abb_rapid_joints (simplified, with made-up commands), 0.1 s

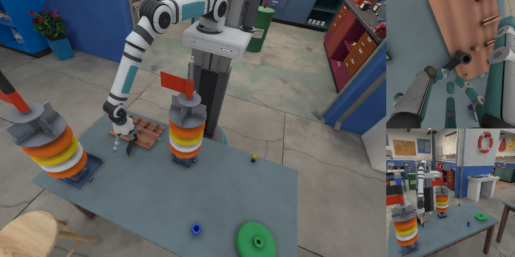R joints 21 82 63 -10 44 -118, 588 -233 121, -20 -6 -98, -26 96 -1, 18, tips 0 -17 147, 113 -37 129, 11 14 147, -10 14 147, -110 -36 132. Torso joints 842. Base. Camera 1075 279 913, -64 -19 -74, -37 93 8
MoveAbsJ [20.7,82.1,63.5,-10.5,44.4,-117.8], v10, fine, tool0;
g_MoveTo 18.0;
Set_thumb [0.0,-16.7,146.9];
Set_index [112.8,-36.8,129.1];
Set_middle [10.6,13.5,146.8];
Set_ring [-10.5,13.7,146.6];
Set_little [-110.3,-35.6,131.6];
Set_torso [842.4];
Set_base [0.0,0.0,0.0];

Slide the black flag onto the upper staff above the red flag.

MoveAbsJ [20.8,83.3,62.3,-9.9,44.5,-118.8], v50, fine, tool0;
g_MoveTo 18.7;
Set_thumb [0.0,-17.0,146.5];
Set_index [112.8,-36.4,129.2];
Set_middle [11.0,14.0,147.0];
Set_ring [-10.5,13.9,146.4];
Set_little [-114.1,-36.9,127.7];
